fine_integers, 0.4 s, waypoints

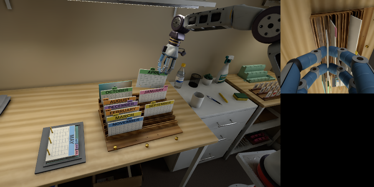R 658 -545 1053, 23 13 -96, -14 99 10, 0, tips 19 -5 145, 18 7 145, -18 7 146, -18 -5 145. Base. Camera 950 209 1458, -19 -79 -58, -98 16 10
65843,-54500,105278,-1874,28891,1652,0,1851,-488,14547,1842,718,14549,-1842,679,14556,-1842,-535,14529,0,0,0

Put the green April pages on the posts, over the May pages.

71632,-53325,110962,1580,24704,3197,0,1848,2378,12608,1842,-3217,11597,-1842,-3220,11525,-1842,3295,11599,3,2,1
